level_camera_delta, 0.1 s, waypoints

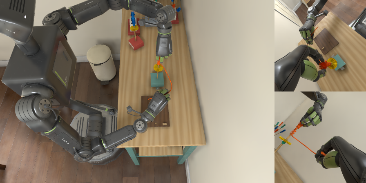R 79 879 477, 58 44 68, 29 -90 34, 0, tips 15 43 124, 23 49 125, 6 48 125, -10 43 56, -22 42 51. L 56 776 641, 1 94 34, 8 -34 94, 20, tips 15 -30 124, 24 -65 125, 6 -65 126, -10 -40 66, -21 -39 60. Base. Camera 1056, -7 87 48, 100 8 0

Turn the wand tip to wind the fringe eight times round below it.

R500499500500499500500t502515494i498492497m499493496r500500500l500500500 L499502502500499500498t500500500i500503500m500503500r500499500l500500500 B500499500
